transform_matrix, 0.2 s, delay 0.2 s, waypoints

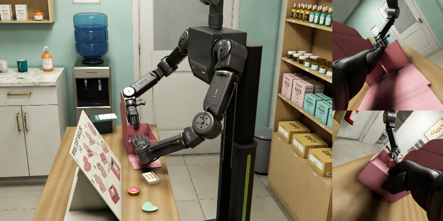R 370 -213 53, 2 33 -94, 10 94 33, 5, tips 13 30 104, 20 48 105, 5 49 105, -9 36 48, -18 35 43. L 384 -2 12, -17 -59 -79, 1 80 -60, 23, tips 40 -89 62, 23 -121 81, 4 -129 86, -15 -122 82, -34 -104 71. Base. Camera 802 1561 768, -30 -90 -32, -95 31 1
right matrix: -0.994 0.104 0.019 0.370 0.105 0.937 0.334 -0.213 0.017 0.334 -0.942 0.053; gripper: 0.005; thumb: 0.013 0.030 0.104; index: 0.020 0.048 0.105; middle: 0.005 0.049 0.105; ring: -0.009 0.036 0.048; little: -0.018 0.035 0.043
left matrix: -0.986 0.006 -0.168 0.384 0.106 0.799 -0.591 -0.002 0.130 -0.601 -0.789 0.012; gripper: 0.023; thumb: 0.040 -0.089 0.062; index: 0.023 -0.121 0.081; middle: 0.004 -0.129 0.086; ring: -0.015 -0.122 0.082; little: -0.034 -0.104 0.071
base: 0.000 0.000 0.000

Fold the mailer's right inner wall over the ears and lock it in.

right matrix: -0.995 0.103 0.011 0.370 0.101 0.938 0.332 -0.213 0.024 0.332 -0.943 0.046; gripper: 0.000; thumb: 0.015 0.044 0.098; index: 0.019 0.041 0.102; middle: 0.005 0.044 0.102; ring: -0.009 0.036 0.047
left matrix: -0.984 -0.002 -0.176 0.380 0.102 0.808 -0.580 -0.002 0.143 -0.589 -0.796 -0.002; gripper: 0.030; thumb: 0.048 -0.083 0.066; little: -0.036 -0.097 0.077
